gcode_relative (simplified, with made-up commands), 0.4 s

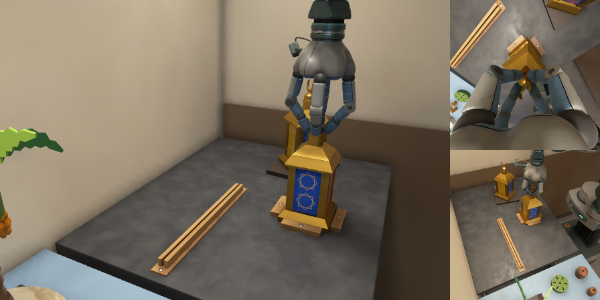R 462 -40 207, 0 1 -100, -100 -10 0, 20, tips 0 -20 157, 20 0 157, 0 19 157, -20 0 157. Base. Camera 332 645 414, 41 -84 -36, -90 -44 1

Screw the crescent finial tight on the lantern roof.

G91 G1 X0.2 Y0.2 Z0.9 A0.2 B-0.4 C6.1 S28.7
M100 (thumb) 0.0 -10.2 2.2
M100 (index) 13.3 1.0 4.3
M100 (middle) 0.0 11.7 4.2
M100 (ring) -12.2 1.0 4.3
